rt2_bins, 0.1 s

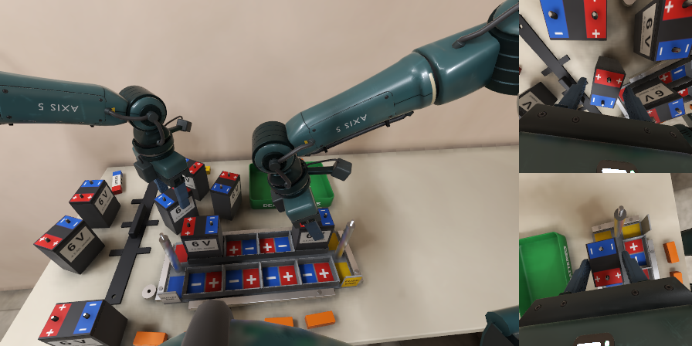R 376 -172 95, -4 -43 -90, -100 10 0, 57. L 496 115 99, 0 0 -100, -74 -67 0, 67. Base. Head -10 42. Camera 112 -14 485, 73 -13 -67, -17 -98 0

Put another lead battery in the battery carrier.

0 132 128 142 131 128 136 123 128 128 124 128 128 128 193 128 128 128 128 128
